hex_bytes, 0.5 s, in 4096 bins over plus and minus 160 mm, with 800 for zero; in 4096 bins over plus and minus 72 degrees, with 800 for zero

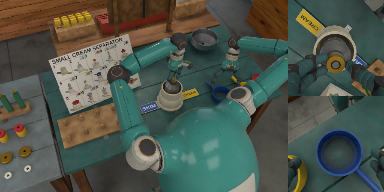R 457 1107 903, -8 86 -50, -99 0 16, 119, tips 0 -69 146, 12 67 147, -12 67 147. L 164 997 855, 1 100 -4, -49 -3 -87, 28, tips 0 23 146, 12 -22 147, -12 -21 146. Base. Camera 1174, 1 80 60, 100 -2 0

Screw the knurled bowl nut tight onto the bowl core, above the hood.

8008008008008008000F480080080080080080080080080080D7FD806821838194BAA80081B80A8007EA80C8007EA80C800800800
